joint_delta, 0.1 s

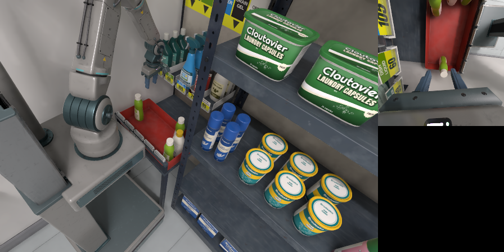R joints -29 31 -12 119 23 32 -98, 472 162 332, -1 10 -100, -99 -12 0, 49. Torso joints 598. Base. Camera -127 -469 1000, 58 34 -75, 63 -77 14

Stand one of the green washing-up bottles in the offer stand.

R460561517494546438568500 B500500500
